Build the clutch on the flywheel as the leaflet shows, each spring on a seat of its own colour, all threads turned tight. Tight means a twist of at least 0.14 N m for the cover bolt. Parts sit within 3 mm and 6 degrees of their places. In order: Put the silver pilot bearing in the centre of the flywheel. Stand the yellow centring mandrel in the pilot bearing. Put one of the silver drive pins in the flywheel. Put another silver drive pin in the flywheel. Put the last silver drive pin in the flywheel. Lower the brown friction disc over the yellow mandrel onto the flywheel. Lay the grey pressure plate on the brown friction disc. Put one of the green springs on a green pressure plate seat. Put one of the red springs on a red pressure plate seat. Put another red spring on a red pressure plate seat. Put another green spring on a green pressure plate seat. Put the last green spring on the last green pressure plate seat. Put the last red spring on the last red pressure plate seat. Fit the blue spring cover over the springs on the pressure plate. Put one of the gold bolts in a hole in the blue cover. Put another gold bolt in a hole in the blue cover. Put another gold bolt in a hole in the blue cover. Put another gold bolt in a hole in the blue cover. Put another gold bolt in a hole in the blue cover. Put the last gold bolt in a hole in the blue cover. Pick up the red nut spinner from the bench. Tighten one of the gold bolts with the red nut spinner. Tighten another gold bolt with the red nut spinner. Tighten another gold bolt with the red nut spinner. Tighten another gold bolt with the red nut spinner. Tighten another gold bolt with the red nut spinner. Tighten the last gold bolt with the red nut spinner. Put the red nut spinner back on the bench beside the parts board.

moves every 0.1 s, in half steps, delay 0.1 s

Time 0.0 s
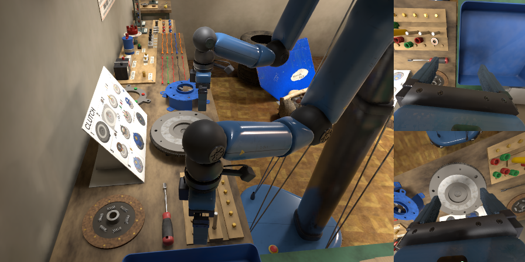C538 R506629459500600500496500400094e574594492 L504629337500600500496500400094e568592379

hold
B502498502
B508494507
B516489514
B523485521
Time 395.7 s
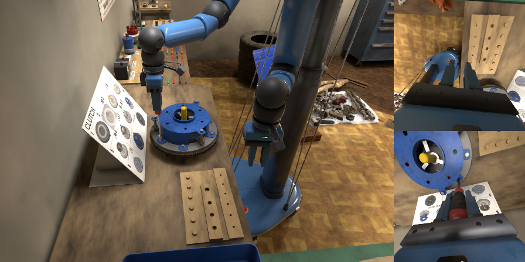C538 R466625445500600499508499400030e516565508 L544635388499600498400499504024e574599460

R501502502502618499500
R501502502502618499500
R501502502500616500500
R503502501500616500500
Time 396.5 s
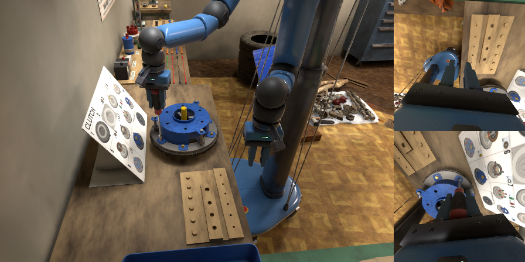C538 R466625446500600500403500523030e516565508 L544635388499600498400499504024e574599460

R502502499500524500500
hold
hold
hold
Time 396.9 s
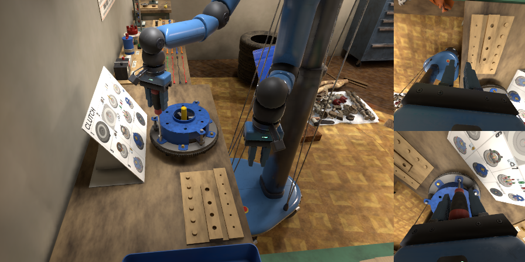C538 R466626446500600500409500543043e517566508 L544635388499600498400499504024e574599460

R500498500500492500500
R500498500500450500500
R500498500500406500500
R500498500500386500500
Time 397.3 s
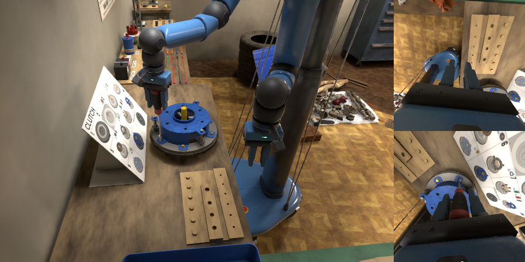C538 R466626446500600500402500517043e517566508 L544635388499600498400499504024e574599460

R500500500500384500500
R500500500500384500500
R500500500500382500500
R501498502500382500500
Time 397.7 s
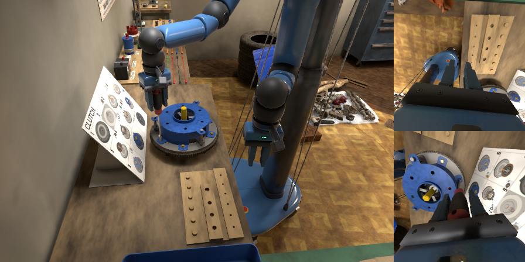C538 R466626446500600500417500444043e517565508 L544635388499600498400499504024e574599460

R501498502500384500500
R500500500500384500500
R500500500500382500500
R500500500500382500500
